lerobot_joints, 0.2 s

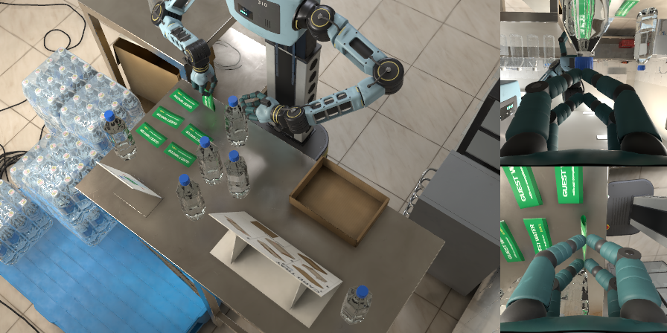R joints 32 31 -56 126 47 -112 -105, 330 -90 143, 0 0 -100, -100 7 0, 0, tips 18 -4 133, 19 11 133, -19 8 133, -19 -7 133. L joints 66 85 -84 123 -29 49 1, 368 140 292, 0 -93 -37, 100 1 -1, 0, tips 19 4 131, 19 -9 131, -19 -7 131, -19 6 131. Torso joints 841. Base. Camera 1160 855 1840, -35 -32 -88, -60 80 -5
{"right_j1.pos": 31.6, "right_j2.pos": 31.0, "right_j3.pos": -55.7, "right_j4.pos": 126.0, "right_j5.pos": 46.9, "right_j6.pos": -112.1, "right_j7.pos": -105.0, "right_grip.pos": 0, "right_thumb_x.pos": 18.4, "right_thumb_y.pos": -4.3, "right_thumb_z.pos": 132.5, "right_index_x.pos": 18.6, "right_index_y.pos": 10.6, "right_index_z.pos": 132.7, "right_middle_x.pos": -18.6, "right_middle_y.pos": 8.1, "right_middle_z.pos": 133.2, "right_ring_x.pos": -18.6, "right_ring_y.pos": -6.9, "right_ring_z.pos": 132.8, "left_j1.pos": 66.1, "left_j2.pos": 84.9, "left_j3.pos": -83.7, "left_j4.pos": 122.6, "left_j5.pos": -28.7, "left_j6.pos": 48.9, "left_j7.pos": 1.0, "left_grip.pos": 0, "left_thumb_x.pos": 18.8, "left_thumb_y.pos": 4.1, "left_thumb_z.pos": 130.7, "left_index_x.pos": 18.6, "left_index_y.pos": -8.6, "left_index_z.pos": 130.9, "left_middle_x.pos": -18.6, "left_middle_y.pos": -6.9, "left_middle_z.pos": 131.1, "left_ring_x.pos": -18.6, "left_ring_y.pos": 5.5, "left_ring_z.pos": 131.3, "t1.pos": 841.1, "forward.pos": 0.0, "left.pos": 0.0, "turn_left.pos": 0.0}

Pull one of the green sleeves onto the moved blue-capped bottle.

{"right_j1.pos": 31.5, "right_j2.pos": 31.0, "right_j3.pos": -55.7, "right_j4.pos": 126.1, "right_j5.pos": 46.9, "right_j6.pos": -112.0, "right_j7.pos": -105.0, "right_grip.pos": 0, "right_thumb_x.pos": 18.4, "right_thumb_y.pos": 1.8, "right_thumb_z.pos": 129.9, "right_index_x.pos": 18.6, "right_index_y.pos": 2.1, "right_index_z.pos": 129.6, "right_middle_x.pos": -18.6, "right_middle_y.pos": -0.5, "right_middle_z.pos": 129.0, "right_ring_x.pos": -18.6, "right_ring_y.pos": 1.5, "right_ring_z.pos": 129.4, "left_j1.pos": 66.1, "left_j2.pos": 84.9, "left_j3.pos": -83.7, "left_j4.pos": 122.6, "left_j5.pos": -28.6, "left_j6.pos": 49.0, "left_j7.pos": 1.1, "left_grip.pos": 0, "left_thumb_x.pos": 18.8, "left_thumb_y.pos": 0.6, "left_thumb_z.pos": 130.1, "left_index_x.pos": 18.6, "left_index_y.pos": -4.5, "left_index_z.pos": 129.1, "left_middle_x.pos": -18.6, "left_middle_y.pos": -1.5, "left_middle_z.pos": 128.6, "left_ring_x.pos": -18.6, "left_ring_y.pos": -0.1, "left_ring_z.pos": 128.7, "t1.pos": 841.1, "forward.pos": -0.1, "left.pos": 0.0, "turn_left.pos": 0.0}
